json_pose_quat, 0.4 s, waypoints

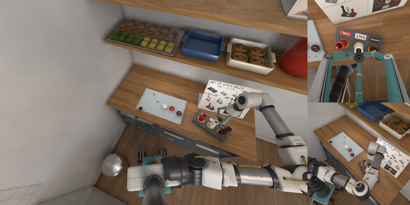R 315 -548 205, 0 0 -100, -90 -43 0, 32, tips 0 -21 199, 20 12 199, -20 12 199. Base. Camera 66 -18 1011, 48 -4 -87, -10 -100 -1
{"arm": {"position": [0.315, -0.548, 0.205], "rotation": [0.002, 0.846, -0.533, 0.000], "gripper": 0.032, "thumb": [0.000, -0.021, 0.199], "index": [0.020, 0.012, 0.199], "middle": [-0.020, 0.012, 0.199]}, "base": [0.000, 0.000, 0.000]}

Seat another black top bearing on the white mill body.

{"arm": {"position": [0.315, -0.548, 0.185], "gripper": 0.017, "thumb": [0.000, -0.014, 0.197], "index": [0.004, 0.006, 0.194], "middle": [-0.004, 0.006, 0.194]}}
